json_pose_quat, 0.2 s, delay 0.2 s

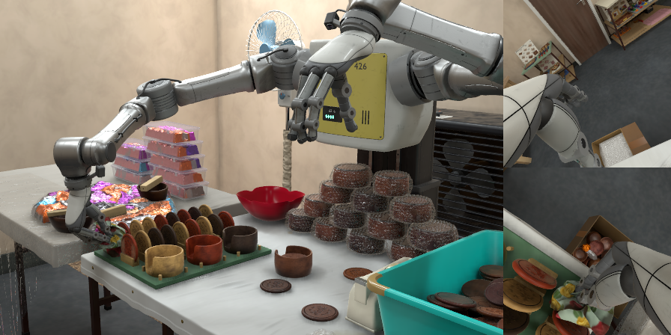R 632 -377 65, -70 5 -71, 71 -6 -70, 0, tips 17 44 135, 26 55 136, 7 54 137, -11 50 131. L 697 363 426, 0 0 -100, -100 0 0, 104, tips 9 10 133, 25 -112 135, 6 -113 135, -11 -113 131. Base. Camera 1421 923 560, -70 -69 -21, -70 71 0
{"right": {"position": [0.632, -0.377, 0.065], "rotation": [0.278, -0.679, -0.628, 0.259], "gripper": 0.000, "thumb": [0.017, 0.044, 0.135], "index": [0.026, 0.055, 0.136], "middle": [0.007, 0.054, 0.137], "ring": [-0.011, 0.050, 0.131]}, "left": {"position": [0.697, 0.363, 0.426], "rotation": [0.000, -0.707, 0.707, 0.001], "gripper": 0.104, "thumb": [0.009, 0.010, 0.133], "index": [0.025, -0.112, 0.135], "middle": [0.006, -0.113, 0.135], "ring": [-0.011, -0.113, 0.131]}, "base": [0.000, 0.000, 0.000]}

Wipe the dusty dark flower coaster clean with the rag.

{"right": {"position": [0.629, -0.381, 0.063], "rotation": [0.280, -0.678, -0.627, 0.262], "thumb": [0.020, 0.062, 0.129], "index": [0.023, 0.043, 0.132], "middle": [0.006, 0.046, 0.133]}, "left": {"position": [0.698, 0.364, 0.425], "rotation": [-0.001, -0.707, 0.707, 0.001]}}
